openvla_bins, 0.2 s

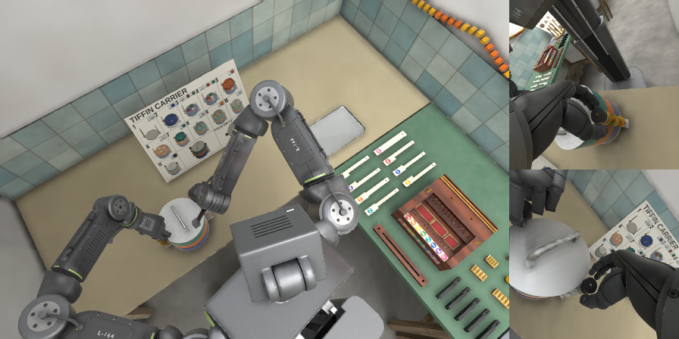R -167 108 1094, 9 45 89, -72 -59 37, 37, tips 13 14 105, 20 63 105, 5 64 105, -8 34 54, -18 33 49. L -306 201 1058, -12 34 93, -96 -28 -2, 36, tips 13 -15 104, 20 -63 105, 5 -64 105, -8 -34 54, -18 -33 49. Base. Camera 2026, 0 -37 -93

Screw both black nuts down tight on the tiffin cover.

128 128 127 128 120 109 115 128 128 128 128 128 128 128 128 128 128 128 129 128 128 128 128 127 128 128 121 111 115 128 128 128 128 128 128 128 128 128 128 128 128 127 128 129 128 128 128
